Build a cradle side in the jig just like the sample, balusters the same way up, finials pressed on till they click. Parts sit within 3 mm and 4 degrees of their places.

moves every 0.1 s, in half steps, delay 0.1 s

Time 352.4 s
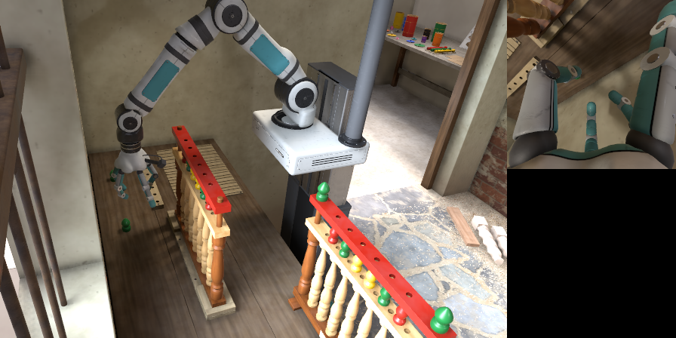C532 R421689521500600501407500462062t500461646i612464630m523532646r477531646l388464629e489553545

B501473500
hold
hold
hold
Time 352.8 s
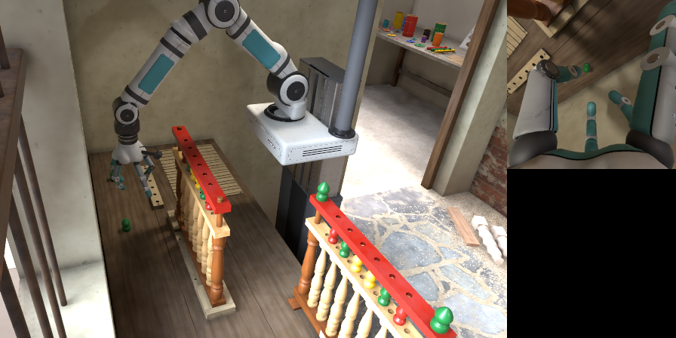C532 R418689530500600500408500462062t500461646i612464630m523532646r477531646l388464629e484553556

hold
hold
hold
hold
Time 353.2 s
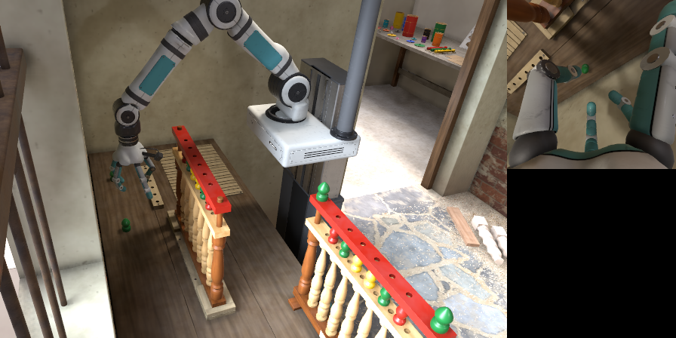C532 R418689528500600501408500462062t500461646i612464630m523532646r477531646l388464629e485553555

hold
hold
R499508506t500502500i501500499m499499500
R495524511t500504500m497496500r503497500
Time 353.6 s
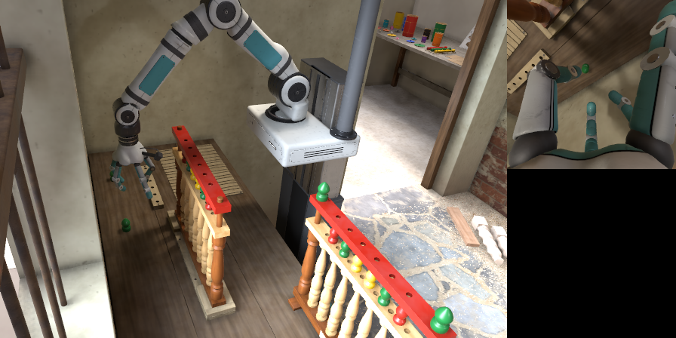C532 R418689529500600501408500462062t500461646i612464630m523532646r477531646l388464629e485553556

R489546517501500498500t500504500r505494500
R482564523t500504500i502499498m498497500r502497500
R478578527499500497500t500504500m498497500r502497500
R474584530t500504500m498497500r502497500
